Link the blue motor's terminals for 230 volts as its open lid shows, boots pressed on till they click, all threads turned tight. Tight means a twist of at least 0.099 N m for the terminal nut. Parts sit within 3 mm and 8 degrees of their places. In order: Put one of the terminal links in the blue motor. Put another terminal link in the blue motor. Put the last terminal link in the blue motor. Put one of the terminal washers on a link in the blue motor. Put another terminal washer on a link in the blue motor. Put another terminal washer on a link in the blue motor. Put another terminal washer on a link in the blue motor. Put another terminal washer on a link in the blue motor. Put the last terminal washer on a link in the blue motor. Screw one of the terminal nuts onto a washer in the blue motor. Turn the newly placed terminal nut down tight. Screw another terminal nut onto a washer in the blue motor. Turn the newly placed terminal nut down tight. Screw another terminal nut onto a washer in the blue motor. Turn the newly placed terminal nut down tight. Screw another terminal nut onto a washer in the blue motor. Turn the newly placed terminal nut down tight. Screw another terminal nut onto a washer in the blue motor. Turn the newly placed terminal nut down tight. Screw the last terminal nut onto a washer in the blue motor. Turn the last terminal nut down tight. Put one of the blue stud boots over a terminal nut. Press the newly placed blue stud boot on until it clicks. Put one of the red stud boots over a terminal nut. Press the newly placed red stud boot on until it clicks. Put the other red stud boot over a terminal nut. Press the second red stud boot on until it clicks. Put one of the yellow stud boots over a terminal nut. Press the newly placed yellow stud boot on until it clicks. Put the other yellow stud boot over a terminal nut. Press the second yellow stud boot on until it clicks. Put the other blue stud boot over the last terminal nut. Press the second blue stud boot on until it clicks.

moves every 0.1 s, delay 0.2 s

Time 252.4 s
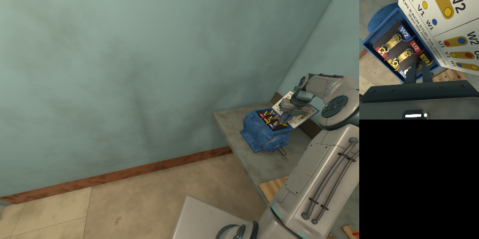C546 R637632378501600501587499450012e594549304

R500501499500560501500
R500501499500561501500
R500501499500561500500
R501501498500560500500
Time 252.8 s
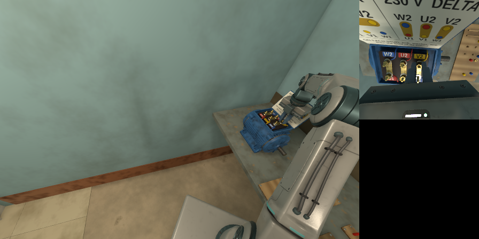C546 R637632378501600501519501402012e589549308

R501501498500560500500
R501501499500560500500
R501501499500560500500
R501501499500560500500
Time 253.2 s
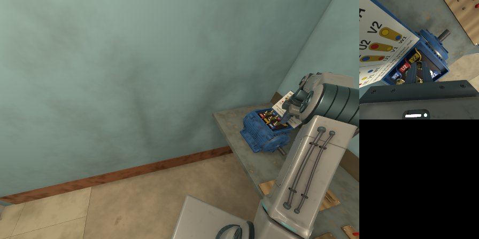C546 R637632378501600501438501421012e584549312

R501501499500561500500e491503507
R501501499500561500500
R501501499500560500500
R501501499500556500500
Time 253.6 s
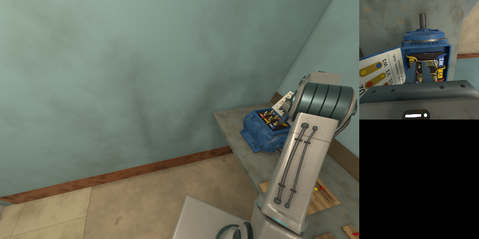C546 R636632378501600501400501495012e580550315

R501501499500537500500
hold
hold
hold
